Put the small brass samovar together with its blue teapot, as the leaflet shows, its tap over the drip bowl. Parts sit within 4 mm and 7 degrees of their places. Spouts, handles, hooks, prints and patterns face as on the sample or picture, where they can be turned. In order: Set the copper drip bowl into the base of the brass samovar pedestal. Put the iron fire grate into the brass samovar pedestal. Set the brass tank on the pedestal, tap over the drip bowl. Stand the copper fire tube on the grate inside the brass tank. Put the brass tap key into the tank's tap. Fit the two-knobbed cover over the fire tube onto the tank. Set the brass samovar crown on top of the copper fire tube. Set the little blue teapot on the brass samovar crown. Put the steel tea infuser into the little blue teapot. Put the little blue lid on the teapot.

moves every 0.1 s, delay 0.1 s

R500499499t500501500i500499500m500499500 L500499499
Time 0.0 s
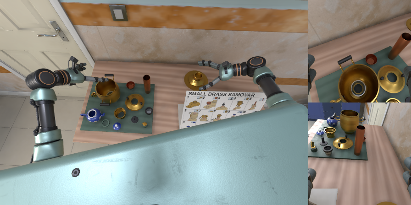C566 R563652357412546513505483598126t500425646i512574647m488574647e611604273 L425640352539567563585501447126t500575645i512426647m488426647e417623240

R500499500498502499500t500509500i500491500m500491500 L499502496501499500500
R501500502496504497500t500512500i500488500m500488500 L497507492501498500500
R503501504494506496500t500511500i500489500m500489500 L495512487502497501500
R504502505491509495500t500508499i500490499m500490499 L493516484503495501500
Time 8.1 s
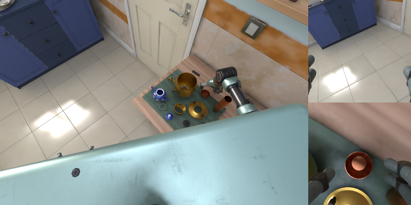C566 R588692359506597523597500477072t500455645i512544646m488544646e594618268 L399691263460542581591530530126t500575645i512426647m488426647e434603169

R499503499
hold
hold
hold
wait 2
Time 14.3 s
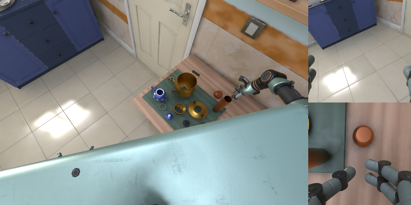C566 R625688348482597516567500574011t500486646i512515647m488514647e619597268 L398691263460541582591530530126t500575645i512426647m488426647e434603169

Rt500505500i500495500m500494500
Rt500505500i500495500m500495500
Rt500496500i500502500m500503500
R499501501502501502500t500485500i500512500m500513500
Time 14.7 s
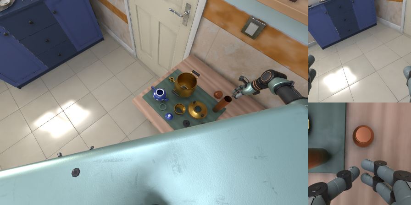C566 R625688348482597516567500574000t500492646i512510647m488508647e619597268 L398691263460542582591530530126t500575645i512426647m488426647e434603169

R498503504504503503500t500477500i500520500m500521500
R498504505505505504500t500474500i500524500m500526500
R498505505505505505500t500481500i500520500m500521500
R496505505505505505500
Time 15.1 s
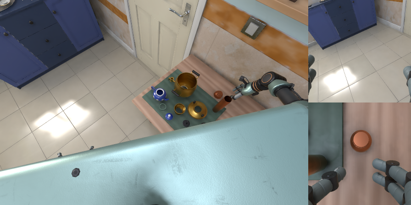C566 R624689350479595522570500571039t500471646i512527647m488527647e618598268 L398691263460542582591530530126t500575645i512426647m488426647e434603169

R495505506506505504500
R495506505506505504500
R495506504505506504500
R494505505506505504500
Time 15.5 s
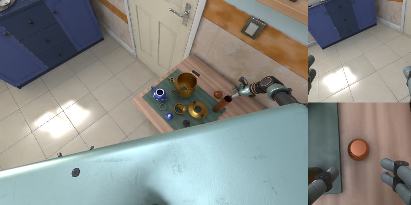C566 R622692353474591532576499564062t500460646i512539647m488539647e617600268 L398691263460542582591530530126t500575645i512426647m488426647e434603169

R494505505506505503500
R494505505506506503500
R494505505506506504500
R494505505506505503500
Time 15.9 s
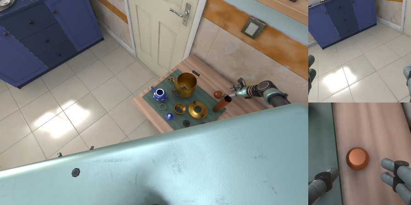C566 R620694355472587541581498558062t500460646i512539647m488540647e615602266 L398691263460542582591530530126t500575645i512426647m488426647e434603169

R493505505506505503500
R493506505506506503500
R493505505506506502500
R493504505506505502500
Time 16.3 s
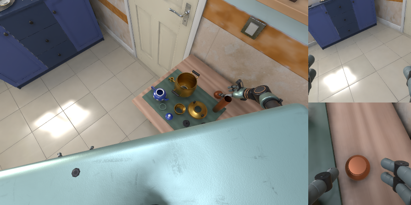C566 R617697358472581552586497550062t500460646i512539647m488540647e612605266 L398691263460542582591530530126t500575645i512426647m488426647e434603169

R494503504505505502500
R496502502503503501500
hold
hold
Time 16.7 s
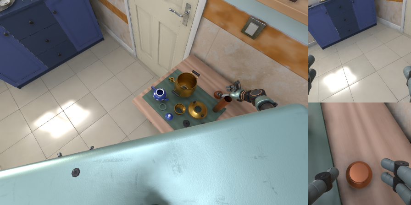C566 R615699360474577558589496545062t500460646i512539647m488540647e610608264 L398691263460542582591530530126t500575645i512426647m488426647e434603169

R498506502
R497513505
R496515504
R498514501500500500500
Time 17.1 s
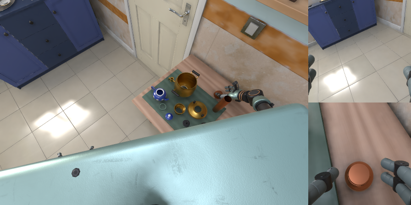C566 R615702361473577558589496545062t500460646i512539647m488540647e607609268 L398691263460541582591530530126t500575645i512426647m488426647e434603169

R499512500
R500510500
R500508500
R500507499
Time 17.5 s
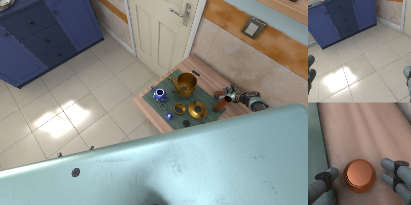C566 R614708361473577558589497545062t500460646i512539647m488540647e602611273 L398691263460542582591530530126t500575645i512426647m488426647e434603169

R499505499
R499504500
R500504500
R500503500
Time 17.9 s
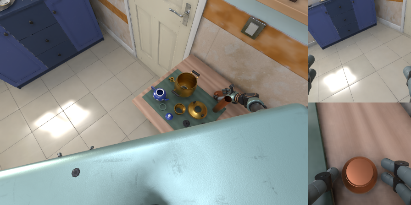C566 R614711361473577558589496545062t500460646i512539647m488540647e600612277 L398691263460542582591530530126t500575645i512426647m488426647e434603169

hold
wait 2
Rt500505500i500495500m500495500
hold
Rt500505500i500495500m500495500
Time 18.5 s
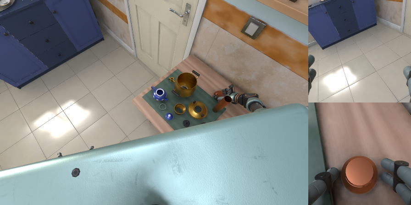C566 R614711361473577558589496545061t500461646i512539647m488539647e599612278 L398691263460542582591530530126t500575645i512426647m488426647e434603169

Rt500506500i500495500m500495500
Rt500506500i500495500m500495500
Rt500500499i500495500m500499500
Ri500495500
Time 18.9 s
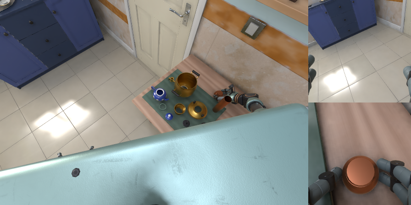C566 R614711361473577558589496545050t500466646i512532647m488535647e599612278 L398691263460542582591530530126t500575645i512426647m488426647e434603169

Ri500495499
Ri500494500
Rt500506499i500497499m500496499
Rt500512498i500494498m500492498
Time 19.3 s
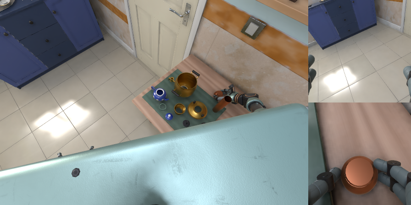C566 R614711361473577558589496545050t500464645i512528647m488535647e599612278 L398691263460542582591530530126t500575645i512426647m488426647e434603169

Rt500517497i500491498m500489498
Rt500515497i500490498m500489498
Rt500515497i500489498m500488498
Rm500487498
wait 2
R499497499
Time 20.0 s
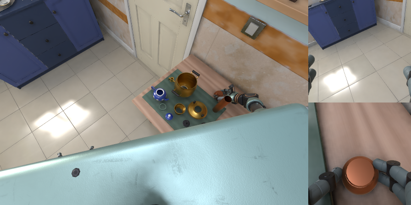C566 R614711361473577558589496545046t500467645i512527646m488533647e599612278 L398691263460542582591530530126t500575645i512426647m488426647e434603169

R499495499
R500493500
R500491500
R500490500499499500500
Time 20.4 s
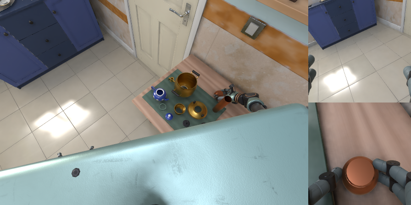C566 R614710361473577558589496545046t500467645i512527647m488533647e600612276 L398691263460542582591530530126t500575645i512426647m488426647e434603169

R500489498497496499500
R502488497494492497500
R504488494491489495500
R507490490490488494500
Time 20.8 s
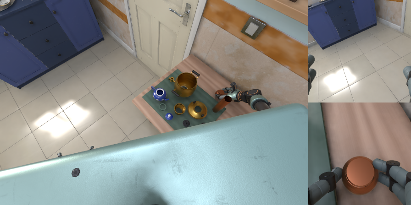C566 R615706360472580553586497551046t500467645i512527647m488533647e604610273 L398691263460541582591530530126t500575645i512426647m488426647e434603169

R510492485489488493500
R512493481488488492500
R514494478488488491500
R516494477489488490500
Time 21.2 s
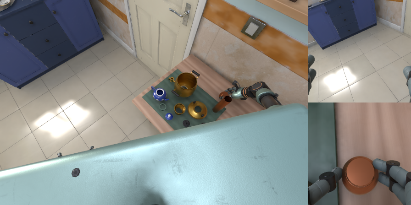C566 R619703354473590533575498566046t500467645i512527647m488533647e608607273 L398691263460542582591530530126t500575645i512426647m488426647e434603169

R516495477490489490500
R518494476490489489500
R519493476490489489500
R519493477491489489500
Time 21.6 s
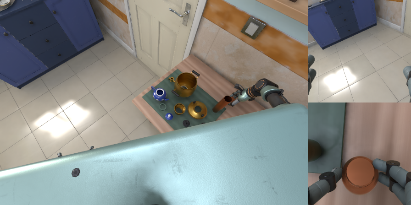C566 R627701343484598514562499578046t500467645i512527647m488533647e612604271 L398691263460541582591530530126t500575645i512426647m488426647e434603169

R519493477491489488500
R518494477492489487500
R516495479493489487500
R514497479493489487500
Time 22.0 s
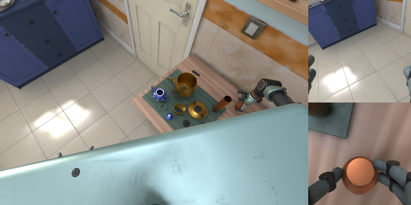C566 R636699333501600500548500588046t500467645i512527647m488533647e616601267 L398691263460541582591530530126t500575645i512426647m488426647e434603169

R513499480493490486500
R511501481494490486500
R508502481495490486500
R506502482496489485500
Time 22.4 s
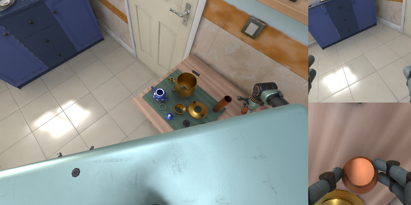C566 R642698325520598493535500594046t500467645i512527647m488533647e617601262 L398691263460541582591530530126t500575645i512426647m488426647e434603169

R504503483497490485500
R502504482497490485500
R500503483498490485500
R497502484498490484500
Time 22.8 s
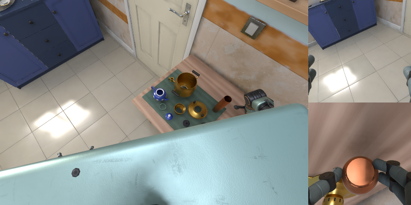C566 R646700317545589492518500598046t500467645i512527647m488533647e614604255 L398691263460541582591530530126t500575645i512426647m488426647e434603169

R495502485498490484500
R493502487499490484500
R491501489500491484500
R489501493500492484500
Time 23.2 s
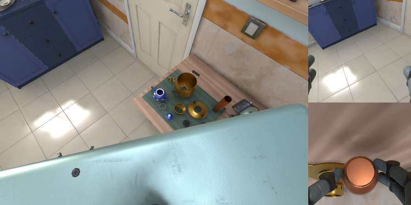C566 R645701310565576499503500600046t500467645i512527647m488533647e608610247 L398691263460541582591530530126t500575645i512426647m488426647e434603169

R488502497500494485500
R488502501500496488500
R490501503501497492500
R494500502
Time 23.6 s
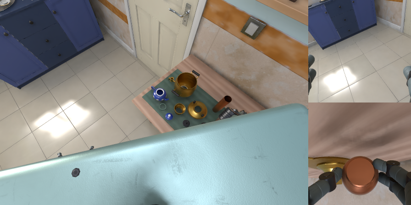C566 R640702309579561506493500600046t500467645i512527647m488533647e596617243 L399691263460541582591530530126t500575645i512426647m488426647e434603169

R498500501500500498500
hold
hold
R500504500
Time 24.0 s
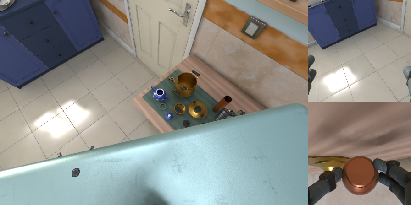C566 R639702309582557507492500600046t500467645i512527647m488533647e593619244 L398691263460541582591530530126t500575645i512426647m488426647e434603169

R500510500
R500511500
R499509500
R499507500
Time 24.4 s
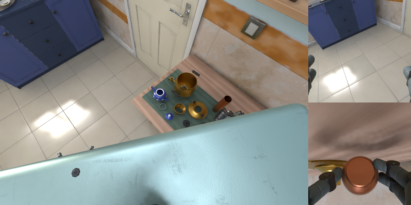C566 R639706309582557507492500600046t500467645i512527647m488533647e591620246 L398691263460541582591530530126t500575645i512426647m488426647e434603169

R500506500t500511498i500492498m500490498
R500503500t500504499i500497499m500497499
Rt500499500i500501500m500501500
Rt500498500i500502500m500502500
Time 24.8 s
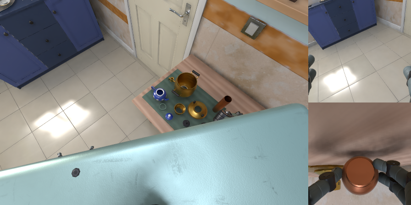C566 R639709309582557507492500600047t500467645i512527647m488534647e590621247 L398691263460541582591530530126t500575645i512426647m488426647e434603169

Rt500497500i500503500m500503500
Rt500496500i500504500m500504500
Rt500489500i500515500m500510500
Rt500491500m500507500
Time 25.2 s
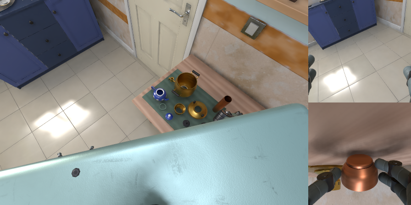C566 R639709309582557507492500600053t500463645i512531647m488537647e590621247 L399691263460541582591530530126t500575645i512426647m488426647e434603169

Rt500494500m500505500
hold
Ri500501500
hold
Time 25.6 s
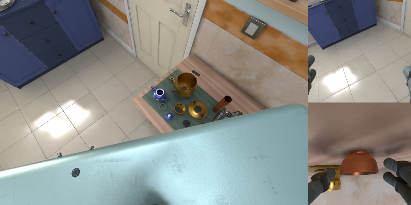C566 R639709309582557507492500600072t500455645i512544647m488544647e590621247 L399691263460541582591530530126t500575645i512426647m488426647e434603169

hold
R501497500500500504500
R501494500499500508500
R502492500499500512500
R503492500499500514500
R503492500499500516500
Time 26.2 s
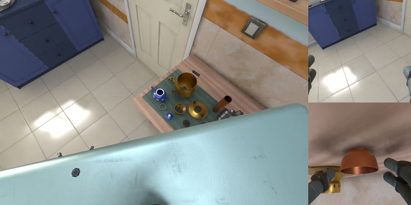C566 R640707309575566506492500600072t500455645i512544647m488544647e596618244 L399691263460541582591530530126t500575645i512426647m488426647e434603169

R502492500498500517500
R502492501498499517500
R502494501499500517500
R502495501499500517500
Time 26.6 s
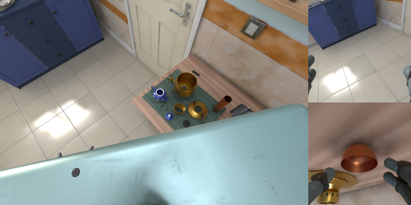C566 R640704309557582505491500600072t500455645i512544647m488544647e610608243 L398691263460541582591530530126t500575645i512426647m488426647e434603169

R502495500498500516500
R502496500498500516500
R502496500499501516500
R502497499499501515500
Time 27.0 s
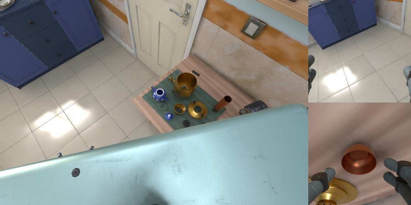C566 R641702310535594503491500600072t500455645i512544647m488544647e620597247 L398691263460541582591530530126t500575645i512426647m488426647e434603169

R502497500499500516500
R502498500499500515500
R503498500498500515500
R502499500498500515500
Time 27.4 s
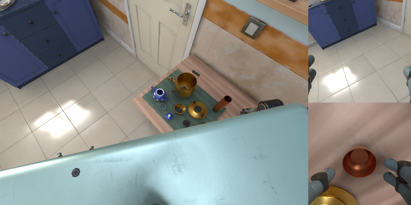C566 R641702309515599501491500600072t500455645i512544647m488544647e625590250 L398691263460541582591530530126t500575645i512426647m488426647e434603169

R502499500499500515500
R502499500499500516500
R501499501499500515500
R500499501499500512500
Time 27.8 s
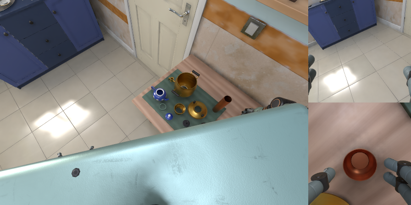C566 R643701309490599499491501600072t500455645i512544647m488544647e625591255 L398691263460541582591530530126t500575645i512426647m488426647e434603169

R500499500499500509500
R500499500500500505500
hold
hold
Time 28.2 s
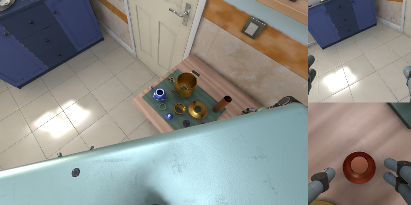C566 R643701310475597498492500600072t500455645i512544647m488544647e622595260 L398691263460542582591530530126t500575645i512426647m488426647e434603169

R499499499
hold
R499502499
R498508499
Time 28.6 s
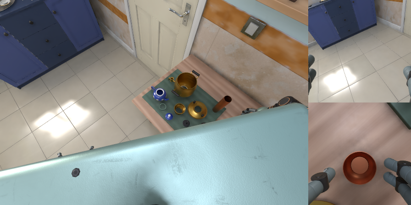C566 R642701310475597498492500600072t500455645i512544647m488544647e622595260 L398691263460541582591530530126t500575645i512426647m488426647e434603169

R498511499500501499500
R499510500
R500510500
R500508500
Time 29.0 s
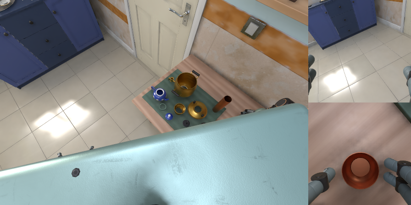C566 R642705309476597498492500600072t500455645i512544647m488544647e619598261 L398691263460541582591530530126t500575645i512426647m488426647e434603169

R499507500
R499505500
R499503500
R499501500
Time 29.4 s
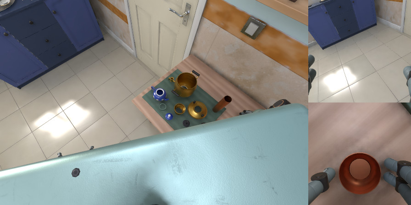C566 R642709309476597498492500600072t500455645i512544647m488544647e616601264 L398691263460541582591530530126t500575645i512426647m488426647e434603169

hold
hold
Rt500505500i500495500m500495500
hold
Rt500505500i500495500
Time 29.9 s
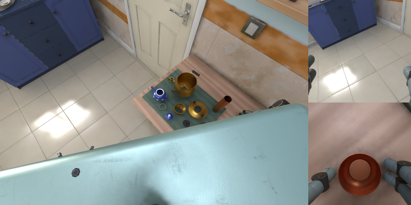C566 R642710309476597498492500600071t500456645i512543647m488543647e616602265 L398691263460541582591530530126t500575645i512426647m488426647e434603169

Rt500505500i500495500m500495500
Rt500505500i500495500m500495500
Rt500505500i500495500m500495500
Rt500505500i500495500m500495500
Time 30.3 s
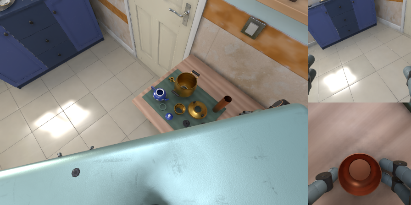C566 R642710309476597498492500600057t500463646i512536647m488536647e616602265 L398691263460541582591530530126t500575645i512426647m488426647e434603169

Rt500505500i500495500m500495500
Rt500501500i500499500m500499500
Rt500504499i500497499m500497499
Rt500508499i500494499m500494499
Rt500511498i500492499m500492499
hold
Rt500511498i500491499m500491499
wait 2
R500494499
R500489499
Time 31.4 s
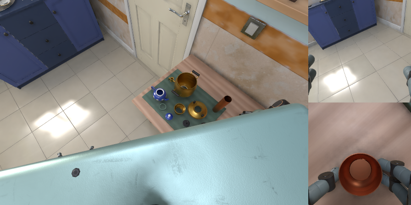C566 R642710309476597498492500600051t500466646i512533647m488533647e616602265 L398691263460541582591530530126t500575645i512426647m488426647e434603169

R499484499500498500500
R496480499500497500500
R486481495500495500500
R477483490500493500500
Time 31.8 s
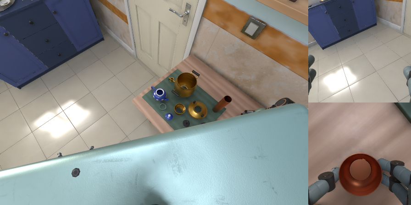C566 R642704309477597497490500600051t500466646i512533647m488533647e621596260 L398691263460541582591530530126t500575645i512426647m488426647e434603169

R476486489500494500500
R482489492500495500500
R490494496
R497497499
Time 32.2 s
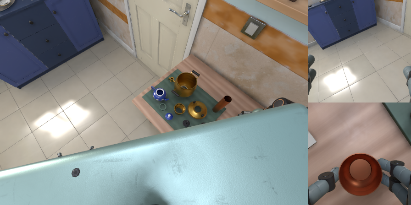C566 R633698305478597495481500598051t500466646i512533647m488533647e628587253 L398691263460541582591530530126t500575645i512426647m488426647e434603169

R499499500
hold
B499500500
B494496500
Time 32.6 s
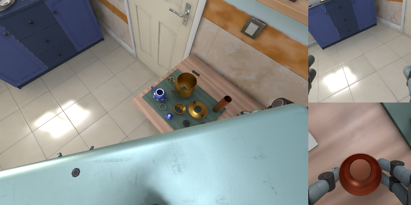C566 R632698305477597495480500598051t500466646i512533647m488533647e628586252 L398691263460541582591530530126t500575645i512426647m488426647e434603169

B483490500
B471483500
B461478500
B453473499
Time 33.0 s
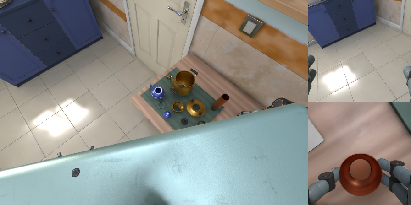C566 R633697303478597495480501598051t500466646i512533647m488533647e632586249 L399692262460542581591530530126t500575645i512426647m488426647e437603165

B448470499
B446469500
B450472500
B454474500
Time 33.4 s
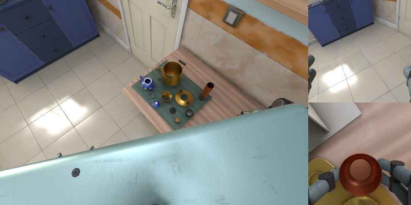C566 R632698305477597495480500598051t500466646i512533647m488533647e630586250 L398691263460541582591530530126t500575645i512426647m488426647e436603167

B461478500
B471483500
B482490499
hold
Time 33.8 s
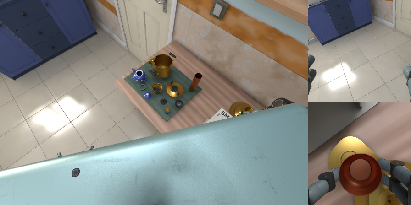C566 R631698305477597496480500598051t500466646i512533647m488533647e627586254 L398691263459541582591530530126t500575645i512426647m488426647e432604170

hold
hold
hold
hold
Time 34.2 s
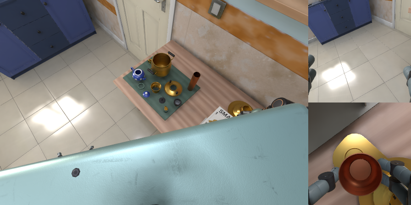C566 R632698305477597495480500598051t500466646i512533647m488533647e628586252 L398691263460542581591530530126t500575645i512426647m488426647e434604169

hold
hold
hold
hold
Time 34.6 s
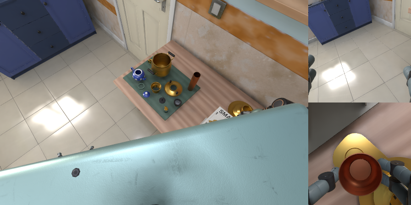C566 R632698305477597495480500598051t500466646i512533647m488533647e627586253 L398691263460541582591530530126t500575645i512426647m488426647e433603169

R497499500
R494504495500499500500
R490509491
R491512492501499499500
